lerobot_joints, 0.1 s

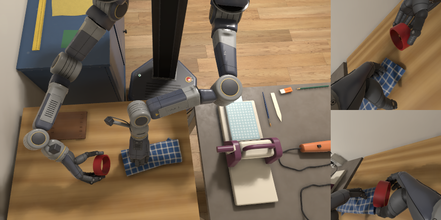R joints 36 65 -49 41 95 -77 9, 640 -205 84, -28 81 -52, 95 14 -29, 69, tips 15 5 124, 21 89 126, 4 88 125, -13 83 122, -28 85 109. L joints -3 82 -87 63 57 -79 68, 559 -80 47, -19 0 -98, -98 0 19, 85, tips 15 3 124, 21 -96 125, 4 -97 125, -13 -97 122, -28 -97 106. Torso joints 449. Base. Camera 714 11 939, -35 1 -94, -8 100 4
{"right_j1.pos": 36.0, "right_j2.pos": 64.8, "right_j3.pos": -49.4, "right_j4.pos": 41.4, "right_j5.pos": 94.9, "right_j6.pos": -76.6, "right_j7.pos": 9.5, "right_grip.pos": 71, "right_thumb_x.pos": 15.2, "right_thumb_y.pos": 5.1, "right_thumb_z.pos": 124.4, "right_index_x.pos": 21.3, "right_index_y.pos": 89.4, "right_index_z.pos": 125.5, "right_middle_x.pos": 4.2, "right_middle_y.pos": 88.1, "right_middle_z.pos": 125.1, "right_ring_x.pos": -12.5, "right_ring_y.pos": 83.2, "right_ring_z.pos": 121.8, "right_little_x.pos": -27.7, "right_little_y.pos": 84.9, "right_little_z.pos": 109.3, "left_j1.pos": -2.5, "left_j2.pos": 81.8, "left_j3.pos": -86.9, "left_j4.pos": 63.0, "left_j5.pos": 57.2, "left_j6.pos": -78.6, "left_j7.pos": 68.0, "left_grip.pos": 88, "left_thumb_x.pos": 14.6, "left_thumb_y.pos": 3.1, "left_thumb_z.pos": 124.1, "left_index_x.pos": 21.0, "left_index_y.pos": -96.4, "left_index_z.pos": 125.4, "left_middle_x.pos": 3.6, "left_middle_y.pos": -96.7, "left_middle_z.pos": 124.9, "left_ring_x.pos": -12.9, "left_ring_y.pos": -96.7, "left_ring_z.pos": 121.7, "left_little_x.pos": -27.7, "left_little_y.pos": -96.7, "left_little_z.pos": 106.3, "t1.pos": 448.5, "forward.pos": 0.0, "left.pos": 0.0, "turn_left.pos": 0.0}

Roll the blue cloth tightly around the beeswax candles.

{"right_j1.pos": 36.0, "right_j2.pos": 64.7, "right_j3.pos": -49.4, "right_j4.pos": 41.2, "right_j5.pos": 94.9, "right_j6.pos": -76.5, "right_j7.pos": 9.3, "right_grip.pos": 56, "right_thumb_x.pos": 15.4, "right_thumb_y.pos": 23.9, "right_thumb_z.pos": 123.5, "right_index_x.pos": 20.9, "right_index_y.pos": 78.4, "right_index_z.pos": 125.5, "right_middle_x.pos": 3.9, "right_middle_y.pos": 81.2, "right_middle_z.pos": 124.5, "right_ring_x.pos": -12.6, "right_ring_y.pos": 83.0, "right_ring_z.pos": 121.8, "right_little_x.pos": -27.7, "right_little_y.pos": 84.9, "right_little_z.pos": 109.3, "left_j1.pos": -2.6, "left_j2.pos": 81.7, "left_j3.pos": -87.9, "left_j4.pos": 66.5, "left_j5.pos": 57.1, "left_j6.pos": -80.0, "left_j7.pos": 71.5, "left_grip.pos": 89, "left_thumb_x.pos": 14.7, "left_thumb_y.pos": 3.3, "left_thumb_z.pos": 124.0, "left_index_x.pos": 21.1, "left_index_y.pos": -96.5, "left_index_z.pos": 124.8, "left_middle_x.pos": 3.6, "left_middle_y.pos": -96.8, "left_middle_z.pos": 125.1, "left_ring_x.pos": -12.8, "left_ring_y.pos": -96.9, "left_ring_z.pos": 121.7, "left_little_x.pos": -28.0, "left_little_y.pos": -98.0, "left_little_z.pos": 106.0, "t1.pos": 450.1, "forward.pos": 0.0, "left.pos": 0.0, "turn_left.pos": 0.0}
